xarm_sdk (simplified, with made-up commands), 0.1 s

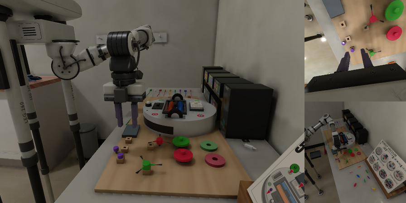R 572 -238 131, 1 0 -100, 100 -3 1, 34. Base. Camera 720 -696 339, -15 95 -29, 99 15 -2
arm.set_servo_cartesian([571.9, -238.0, 131.1, 179.7, -0.1, 88.4])
arm.set_gripper_position(263)
base.move(0.0, 0.0, 0.0)

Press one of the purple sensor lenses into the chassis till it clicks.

arm.set_servo_cartesian([553.3, -262.1, 94.7, 180.0, 0.2, 88.4])
base.move(-0.1, 0.0, 0.0)
